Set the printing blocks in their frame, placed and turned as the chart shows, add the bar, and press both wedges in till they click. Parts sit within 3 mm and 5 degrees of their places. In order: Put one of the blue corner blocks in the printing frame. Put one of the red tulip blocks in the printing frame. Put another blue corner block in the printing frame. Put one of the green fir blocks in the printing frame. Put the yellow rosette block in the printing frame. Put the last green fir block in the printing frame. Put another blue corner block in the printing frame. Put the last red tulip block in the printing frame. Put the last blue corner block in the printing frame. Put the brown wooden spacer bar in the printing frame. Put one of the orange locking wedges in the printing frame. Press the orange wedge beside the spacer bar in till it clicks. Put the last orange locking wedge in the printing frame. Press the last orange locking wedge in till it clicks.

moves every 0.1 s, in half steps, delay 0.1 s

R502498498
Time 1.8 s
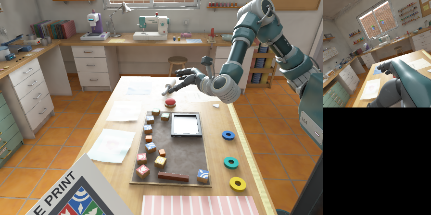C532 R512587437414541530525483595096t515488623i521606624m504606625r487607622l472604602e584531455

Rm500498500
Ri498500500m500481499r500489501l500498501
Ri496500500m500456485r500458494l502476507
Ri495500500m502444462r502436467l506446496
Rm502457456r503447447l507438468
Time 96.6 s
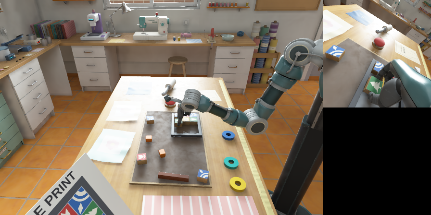C532 R521661476484599501505500600022t516521624i515571626m506545563r490543556l478542551e605644450

Rt500499500i500502500
Rt500498500i500502500
R502498500t500498500i500502500
R502498500502500502500t500496500i500505500m500499503r500499502l500499501
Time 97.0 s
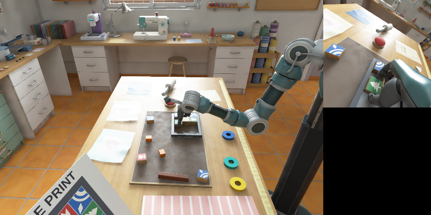C532 R521662476484599501506500600025t516519624i515574626m506545563r490543556l478542551e605645450

R502496498508498501500t500497500i500504500m500499506r500496504l501497503
R502494496516498500500r500499505l501498505
R501492494526500499500t499500500m500500506r500499503
R499492492532502498500m500500506r500500506l500500502
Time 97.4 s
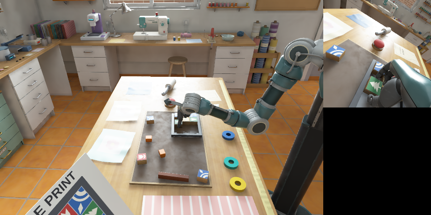C532 R520662476483598507505494600030t516516624i515578626m506544568r490540559l479539554e606645451

R500492496530500499500l500500502
R502494504522500500500r500499505
R504496518m500500501r500500502
R505498526504500500500l500500502
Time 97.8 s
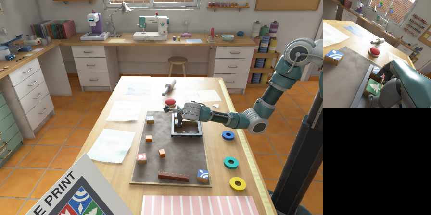C532 R520660476485595528505473596030t515516624i515578626m506544573r490540565l478539557e606645452

R505498528
R505498524e502500502
R502498516l501500501e501500490
R503500508e500500486
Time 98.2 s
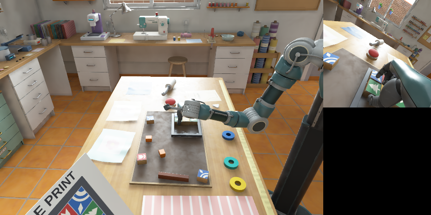C532 R520660482485595528505472596030t515516624i515578626m506544574r490540566l478539559e606645454

hold
hold
R502498498
R501494494
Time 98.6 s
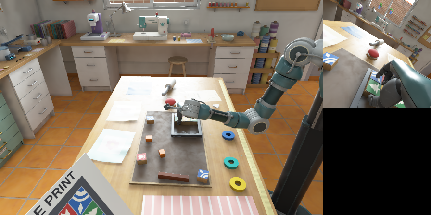C532 R520660482485595528505472596030t515516624i515578626m506544574r490540566l479539559e607645452

R497484492498498502500
R492474497497496506500t500499500i500501500
R474464505492492515500
R459460515488488521500t500498500
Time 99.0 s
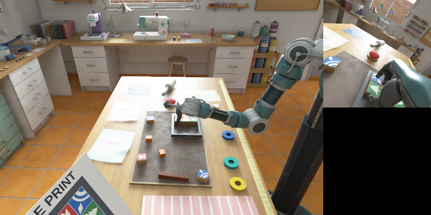C532 R519658481483595527504473596030t515516624i515578626m506544574r490540566l479539559e606645451

R448468520485486528500
R444482522483484530500
R442492522481484532500
R442500522481484532500
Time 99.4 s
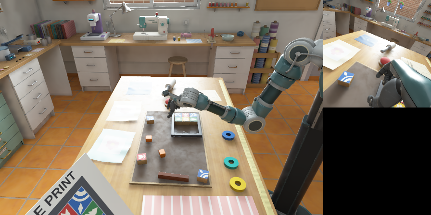C532 R506651485461591513497485599032t515515624i515579626m506544574r490540566l479539559e603644454

R442510522481486530500e495496525
R444516522481488528500
R458516519485492524500
R473514513490494517500
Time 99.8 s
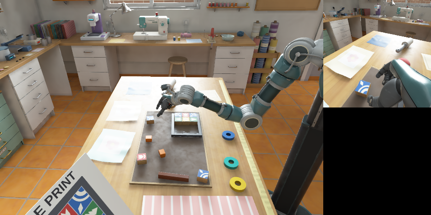C532 R493653489443582496490497599032t515514624i515579626m506544574r490540566l479539559e602643458

R489506505
hold
hold
hold
R496506498
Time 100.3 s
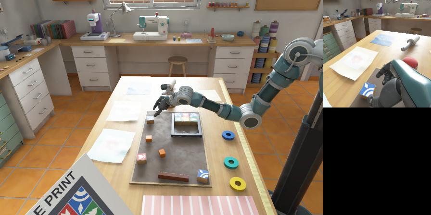C532 R490655490439579493488500599032t515514624i515579626m506544574r490540566l479539559e602643459

R490514497
R479524494
R475530495498500500500
R479532494
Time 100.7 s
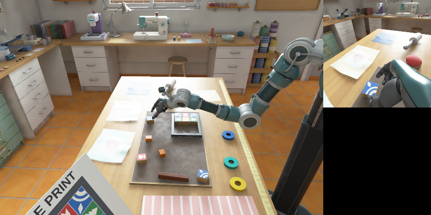C532 R486659489439579493488500599032t515514624i515579626m506544574r490540566l479539559e600642458

R487528495t500503500i500496500
R496520498t500505500i500494500
R500512500t500505500
R502506502t500505500i500494500
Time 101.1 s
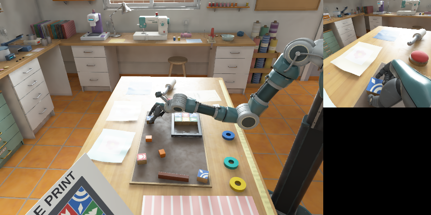C532 R483664488439579492488501599027t515517624i515575626m506544574r490540566l479539559e598641457

Rt500504500i500493500
Rt500504500i500496500
R504498500i500495499
R504496500t501509498i501490497m500500498r500500498l500500498
R504488500t501514497i502485496m500500497r500500497
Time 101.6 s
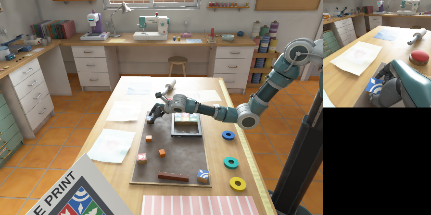C532 R483665488439579492488501599023t515520625i515572626m506544574r490540566l479539559e598641457

R504476500t501515497m500500497l501500497
R510460497500502500500t501516497i502485497m500500497r500500497e494498505
R519450494m500500497r500500497l501501498
R544450483500504500500m500500497l500500498
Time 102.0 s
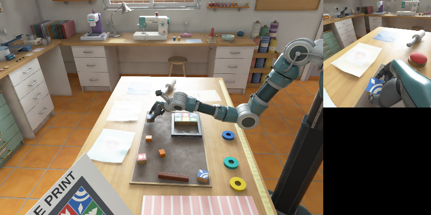C532 R484661488439579492488501599022t515520624i516570625m506544570r490540563l479539556e598641457

R569458470500506500500i501485496m500500497r500500497l500500498
R588470462500508500500m500500497l500500498
R596480459500508500500e569522472
R600490459500508500500m500500497r500501497l500501498e578520473
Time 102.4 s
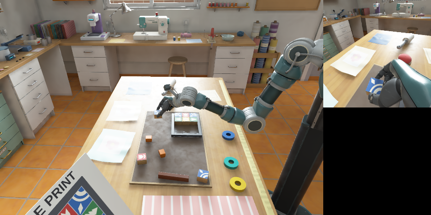C532 R497652483438579495492501600022t515520624i515570625m506544567r490540560l479539554e606645453

R602496459500508500500e583516489
R602502457500508500500e585512521
R602506457500510500500t501515497m500501498r499501499l500501499e580506552
R600510459500510500500e576500566
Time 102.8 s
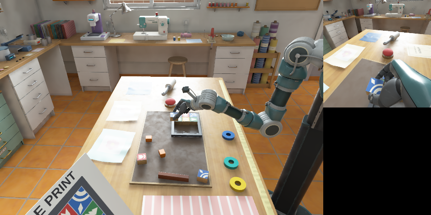C532 R517650474438578499498500600022t515520624i515570625m506544564r490541557l479540552e624648451

R594514459500508500500e566494567
R575514468500506498500r500502499l500501499e548492553
R552512478e533494527
R525508489e517498508
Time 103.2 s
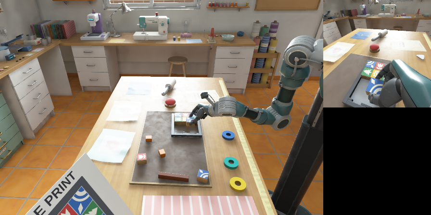C532 R536652466438578503505500600022t515520624i515570625m506545562r490542556l478541551e638648463

R510504495e504500502
hold
hold
hold
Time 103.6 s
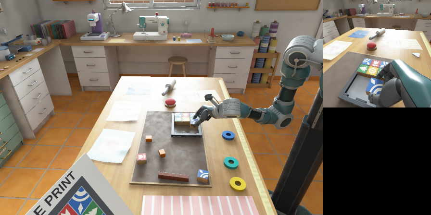C532 R539654465439579503505500600022t515520624i515570625m506545562r490543556l478542550e640647464

hold
R502506502e499498510
R500514504e498496522
R501526506e498492534
R502534504e498492540
R506532501e500492536
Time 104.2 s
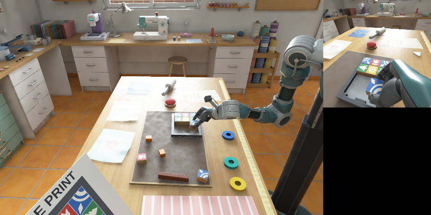C532 R539656465439579503505500600022t515520624i515570625m506545562r490543556l478542550e640646468

R508526499t501511498i502489498e501492528
R510516499t500504499i500496499e501492524
R510506499t500499500i500501500e498494520
Rt500499500i500501500e497496512
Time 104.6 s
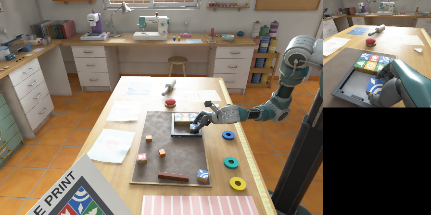C532 R540662466438579503505500600023t515520624i515570626m506545562r490543556l478542550e640645475

Rt500498500i500502500
Rt500498500i500502500
R502500498t500495500i500507500m500499502r500499501l500499501
R500498496506502501500t500497500i500505500m500499506r500499502l501497503e487500508
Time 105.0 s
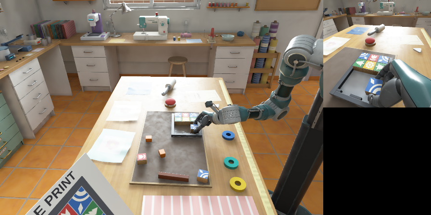C532 R541662466439579503505500600027t515517624i515572626m506545562r490543556l478542550e640644476

R499496494514502500500t500499500r500498506l500499504e477498515
R497492492526500499500t500501500m500500506r500499504l501498504
R497490492532500498500m500500506r500497504l501499505
R497492494530500499500t500501500m500500505r500499505l501499504
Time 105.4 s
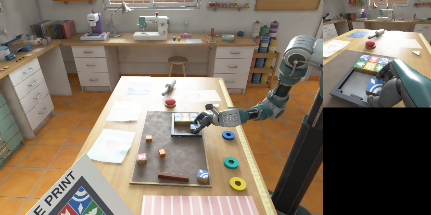C532 R540662465438578509506493600031t515515624i515577626m506544568r490541560l478540554e637644478

R500494500524500497500m500500504l500500504
R501496512514500498500l500500502
R503498524
R503498528r500500501e505492524
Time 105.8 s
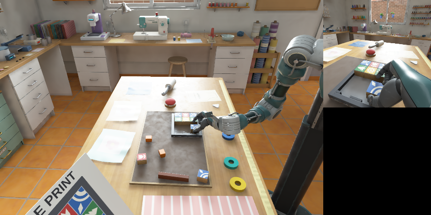C532 R540660466440576524505474596030t515516624i515577626m506544574r490540565l479539559e633644478

R505498526
R504500518
R503500508
hold
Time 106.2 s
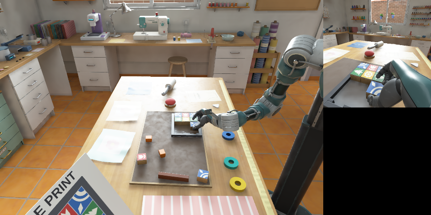C532 R540660471440576525505473596030t515516624i515578626m506544574r490540566l479539559e635643482

R500498500
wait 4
R502500498
hold
hold
hold
R502498496
R501496492
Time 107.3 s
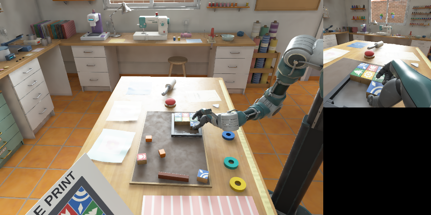C532 R540660472440576525505473596030t515516624i515578626m506544574r490540566l479539559e635643482

R496490486
R490482479500498500500i500501500
R472470465496498500500
R453466453492496499500t500499500e438508469
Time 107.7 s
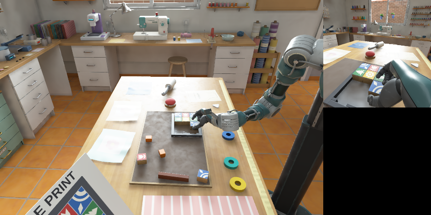C532 R539659470440576525505473596030t515516624i515578626m506544574r490540566l479539559e633644480

R437468443492494497500e434512445
R431472437492494497500e437512424
R430480433490494497500
R430488433490494497500
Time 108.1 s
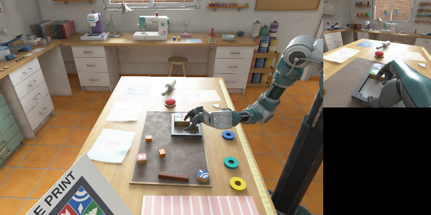C532 R526652457440578518501479598031t515515624i515578626m506544574r490540566l479539559e620646469

R428494433490492497500e443498420
R426496434490492497500e447492417
R428496431488492497500e442484430
R428498433488492497500e438476445
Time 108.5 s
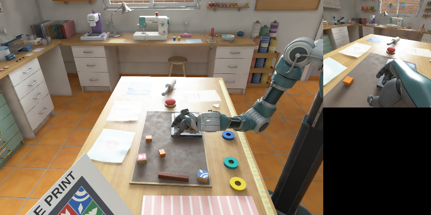C532 R511651443442581509496486599031t515515624i515578626m506544574r490540566l479539559e607645452

R428502433490492497500e438472448
R428506435490494497500e440466448
R431510437490494497500e442464450
R435512441490492497500
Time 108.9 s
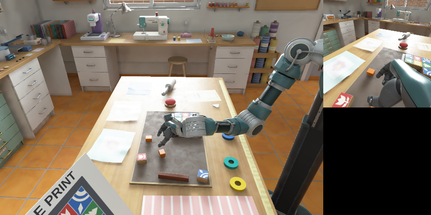C532 R495652428444583500491494599031t515515624i515578626m506544574r490540566l479539559e594639440

R451510453492494497500
R470506469494496499500
R488502485
hold
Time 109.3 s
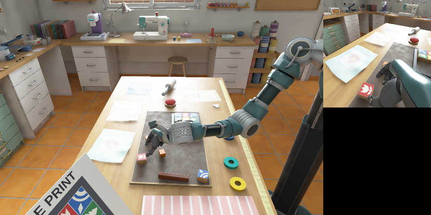C532 R483655418446584493487500599031t515515624i515578626m506544574r490540566l479539559e586633432

hold
hold
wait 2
R504500502
hold
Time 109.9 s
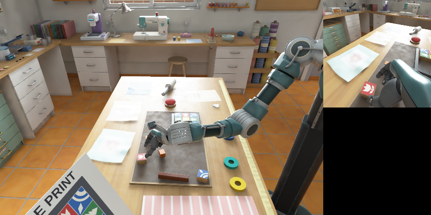C532 R483655417446584492486500599031t515515624i515578626m506544574r490540566l479539559e586633432

R504498502
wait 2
R498504500
R490512499
R482522498
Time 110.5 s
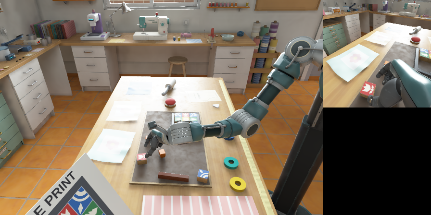C532 R483655417446584492486500599031t515515624i515578626m506544574r490540566l479539559e586633432

R479528496500498500500
R484530498
R490526499t500503500i500497500
R496520500t500505500i500494500
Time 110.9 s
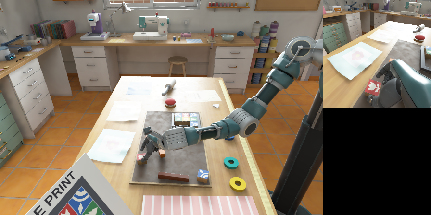C532 R478661416446584492486500599031t515515624i515578626m506544574r490540566l479539559e583631431

R502512500t500505500
Rt500505500i500494500
Rt500504500i500494500
Rt500504500i500499500
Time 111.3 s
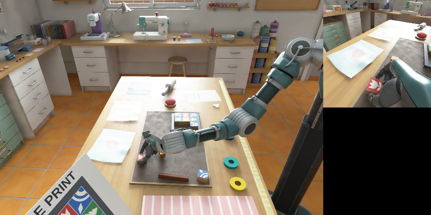C532 R478665416446584492486500599024t515520625i515573626m506544574r490540566l479539559e583630431

Rt500504499i501494499
R502496500t501510498i502489497m500500497r500500497l500501498
R502488502t501514497i502484496l501500497
R502474502m500500497r500500497l501501497
R507460507502496500500t501515497m500500497r500500497l501501498
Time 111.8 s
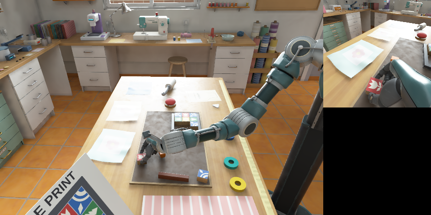C532 R478664416446584492486500599022t515521624i515571625m506544572r490540564l479539558e583630431

R513450513502492500500m500500497r500500497l501500498
R525456529500482500500m500500497l500500498
R535466542498472500500m500500497r500500497l500500498e534536569
R544474553500464500500
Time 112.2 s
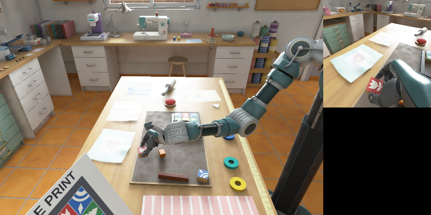C532 R480655419447584489479500598022t515521624i515571625m506544568r490540561l479540555e585633435

R547478557500460500500m500500497r500501497l500501498
R547484557500460500500
R547488557500460500500m500500497l500501498
R547494557500460502500e549510601
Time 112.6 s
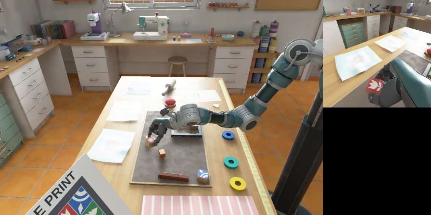C532 R489651431452584475453500588022t515521624i515571625m506544565r490541558l479541553e595641454

R547498557500460502500m500501498r499501499l500501499e552500603
R547498557500460500500e551492601
R547498557500460500500e551484597
R547498557500462500500r500502499e551478597
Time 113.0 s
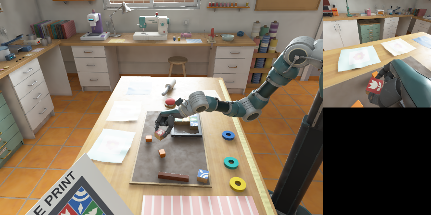C532 R498651441460584463432500574022t515521624i515571625m506545563r490541557l478542551e606641474

R547498557500462500500e549468597
R547500557500460500500
R545502557498460500500
R544504555498460500500
